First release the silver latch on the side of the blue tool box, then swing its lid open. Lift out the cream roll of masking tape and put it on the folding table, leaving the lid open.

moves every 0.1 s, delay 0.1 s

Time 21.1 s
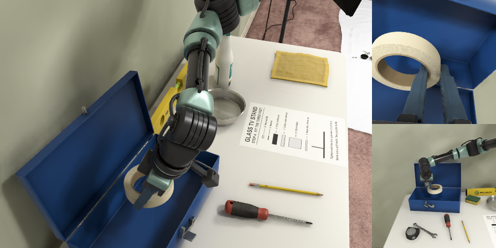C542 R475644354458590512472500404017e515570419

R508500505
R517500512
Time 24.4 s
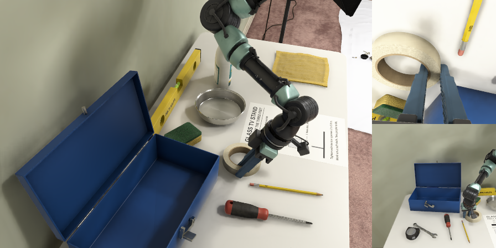C542 R533673398457590509480500402017e520589450

hold
hold
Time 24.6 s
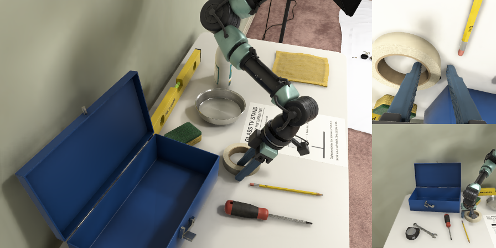C542 R534673398457590509480500402045e520589450

hold
R500497500
R500489500
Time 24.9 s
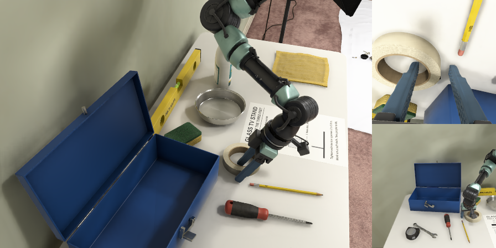C542 R533673398457590509480500402046e520589450

R501478500
R503465499
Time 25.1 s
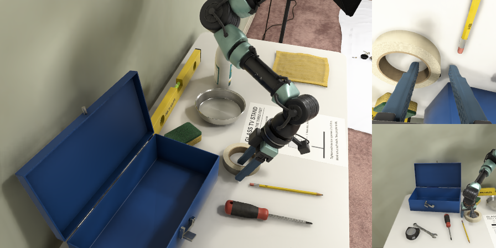C542 R533670398457590509479500402046e519588450

R506458498e494491499
R509457498e495492495
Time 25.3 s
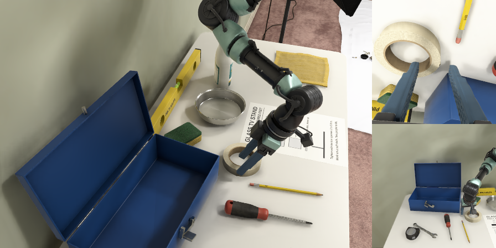C542 R534663398457590509480500402046e518587451

R509461498e497496494
R507471499e499499494
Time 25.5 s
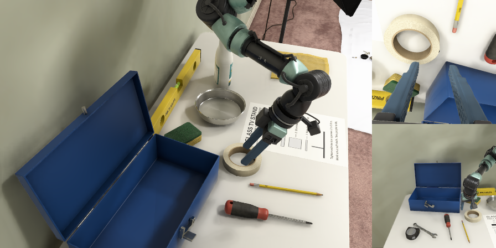C542 R535656398457590509480500402046e517585450

R505482499e499500494
R503492499
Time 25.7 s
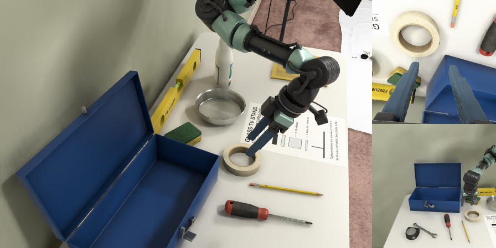C542 R538646397457590509479500402046e516584449

R500498500
hold
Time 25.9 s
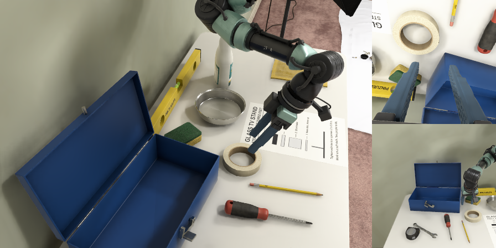C542 R538644397457590509479500402046e516584449

hold
hold
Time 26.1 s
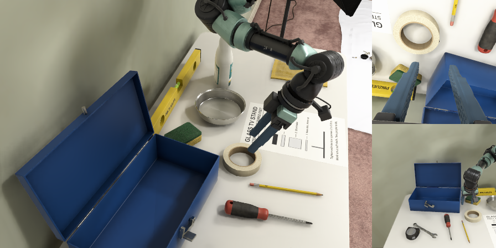C542 R538644397457590509479500402046e516584449

hold
hold
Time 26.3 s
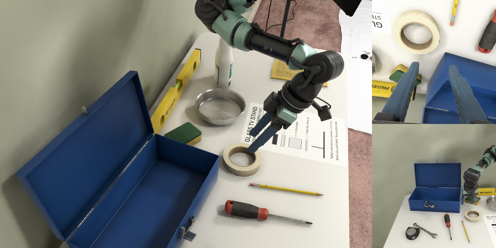C542 R538644397457590509479500402046e516584449

hold
hold
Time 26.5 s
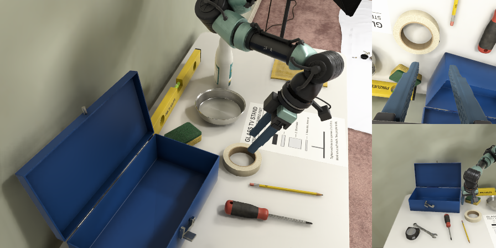C542 R538644397457590509479500402046e516584449

hold
hold
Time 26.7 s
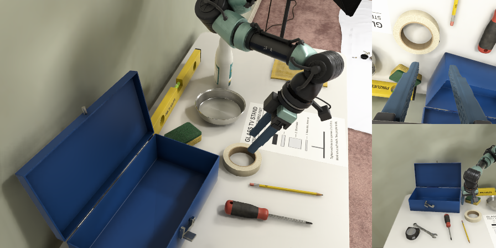C542 R538644397457590509479500402046e516584449

done
